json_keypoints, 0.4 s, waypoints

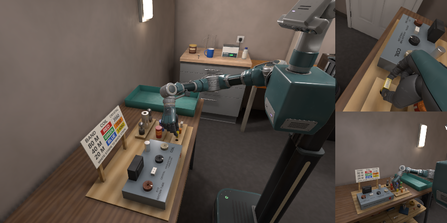R 495 7 80, -31 3 -95, 6 100 1, 9, tips 15 29 124, 15 61 125, 6 45 65, -10 42 57, -21 41 52. Base. Camera 397 721 668, 17 -83 -54, -98 -20 0
{"arm": {"points": [532.5, 3.0, 194.1, 494.1, -7.6, 80.0, 496.0, 21.7, 80.4], "thumb": [15.1, 28.6, 124.3], "index": [15.4, 61.3, 125.5], "middle": [6.1, 44.6, 64.6], "ring": [-10.4, 41.9, 57.3], "little": [-21.3, 40.9, 52.4]}, "base": [0.0, 0.0, 0.000]}

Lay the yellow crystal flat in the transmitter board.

{"arm": {"points": [535.0, 3.4, 185.7, 494.4, -2.9, 72.5, 495.6, 17.0, 72.7], "thumb": [16.0, 36.4, 122.5], "index": [16.2, 54.9, 123.1], "middle": [6.0, 44.6, 64.5], "ring": [-10.6, 42.2, 56.7], "little": [-20.7, 40.8, 52.5]}, "base": [-0.1, 0.0, 0.000]}
